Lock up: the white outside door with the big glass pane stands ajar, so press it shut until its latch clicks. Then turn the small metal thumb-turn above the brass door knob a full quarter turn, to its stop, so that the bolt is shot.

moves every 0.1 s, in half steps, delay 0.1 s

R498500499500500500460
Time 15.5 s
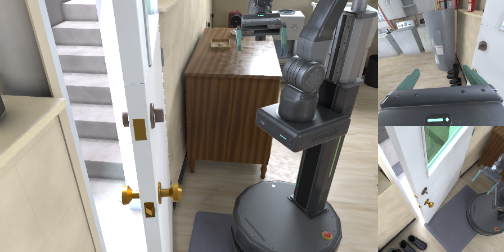C532 R552567457488535407402507516110e641513544

R489506493500504500460
R473516481500510500460
R455524468502516499500
R442532459502522501500
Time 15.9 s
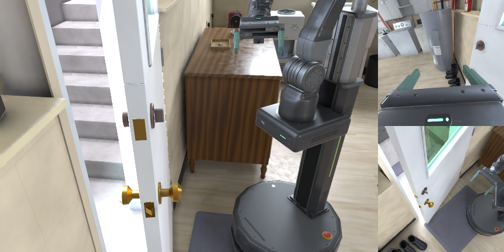C532 R549569455483535408402507521110e639512544

R431538452502528501500
R423544446502532501500
R418546441503536503460
R417548439503538503460
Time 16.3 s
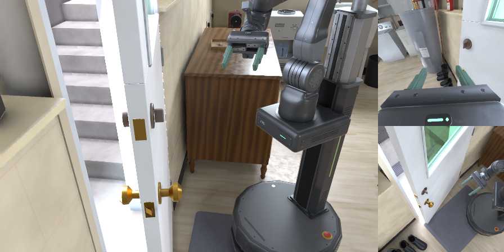C532 R531579441461537416410505544055e620508537

R417548439503538503477
R417550439504538505500
R418550441502538508500
R418548441502538508500
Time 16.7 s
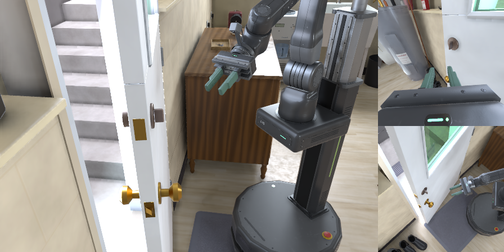C532 R514590428438537431426501567032e602508520

R420546440500538508500
R420546442499538511500
R421546444498538513500
R422542448498536513500
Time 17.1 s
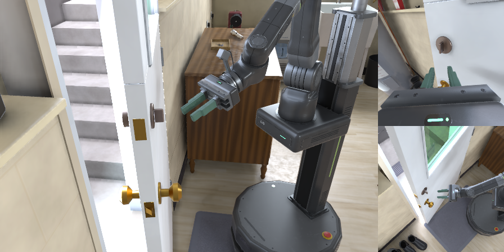C532 R496600415418531452448496585032e587516496

R429536457496536514500
R433530466496536516500
R443520477496536516500
R452506491494534516500
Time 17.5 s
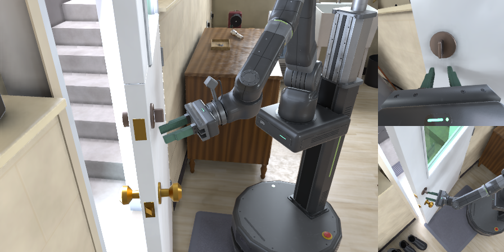C532 R482607406405521475473494596032e577528476

R456498499495532518500
R448498499495532518500
R444498500494532516500
R442500501494528514500
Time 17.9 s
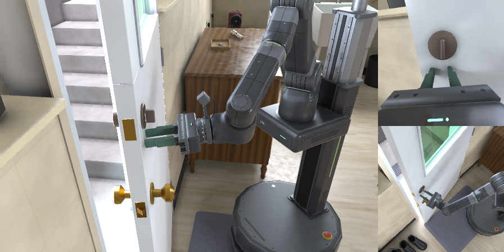C532 R473607405400509496496495600032e572537467

R440500503495524512500
R440498503495518510500
R443498504496512507500
R445496506
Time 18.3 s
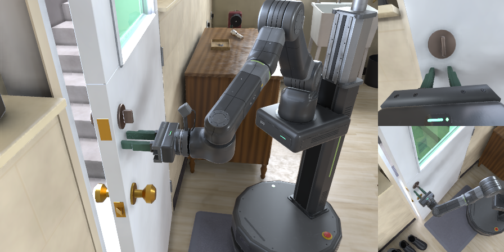C532 R458607405401500514514500599032e562551459

R450496507
R452498508
R458498506
R466498506
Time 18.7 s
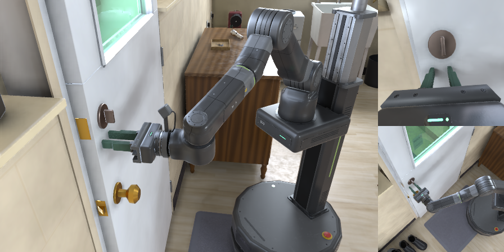C532 R448607406401500514514500599032e557554459

R475498506
R476498505
R475498506
R475498506
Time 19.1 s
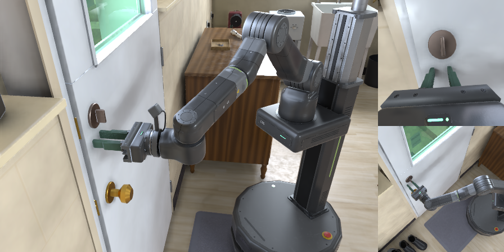C532 R443607406401500514514500599032e554557459

R476498505
R480498504
R481498506
R475498507
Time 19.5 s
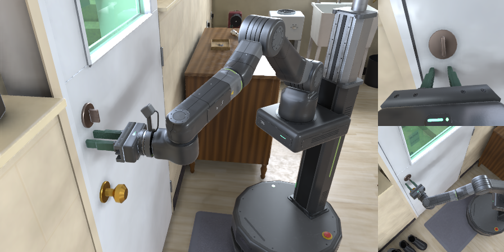C532 R440607406401500514514500599032e552559459

R473498508
R471498509
R471498509
R470498511
hold
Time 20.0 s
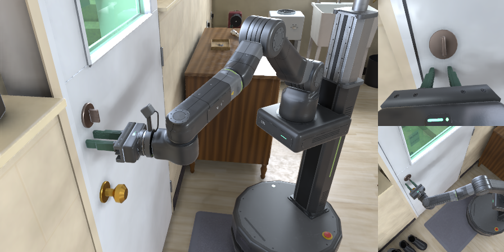C532 R440607406401500514514500599032e551559459

R482496510
R498494509
R509484510
R516470512
R515454510
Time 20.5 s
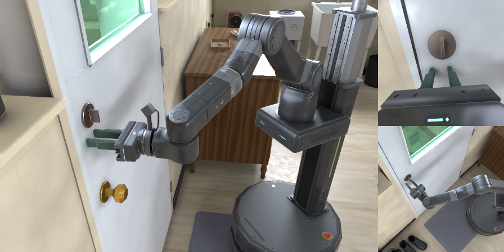C532 R440605408401500514514500599032e553556461

R514446504500500500490
R508448500
R502454501
R499470504
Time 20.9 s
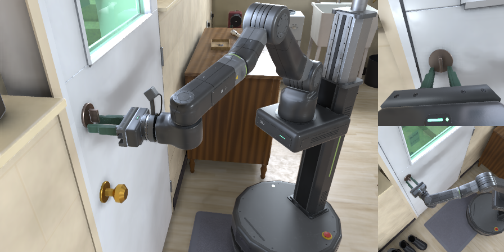C532 R443595408401500514514500599028e556550464

hold
R499496504
R499498504500500500478
hold
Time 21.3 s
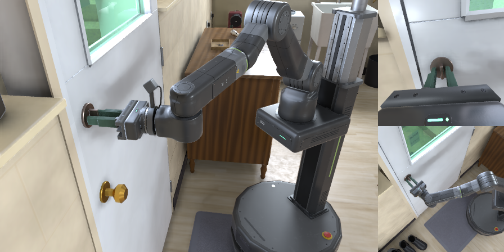C532 R442592408401500514514500599012e556550464

hold
hold
R500498500506498498500
R500500500526498496500
R500500500552500491500
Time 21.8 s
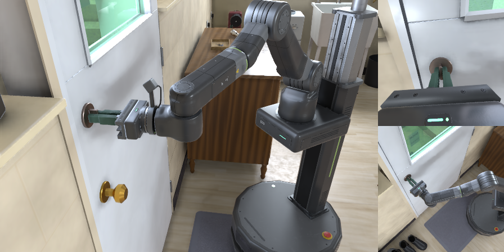C532 R442592409401500514514495599008e556550464

R500500500578500487500
R500500500597498484500
R500500500606498483500
R499500498606498483500
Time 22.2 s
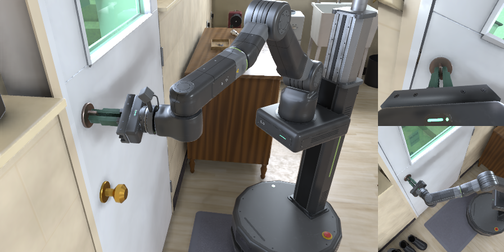C532 R442592409401500514511438578008e556549464

R499500498602498484500
R499500498595498484500
R499502498581498486500
R499502496562498490500
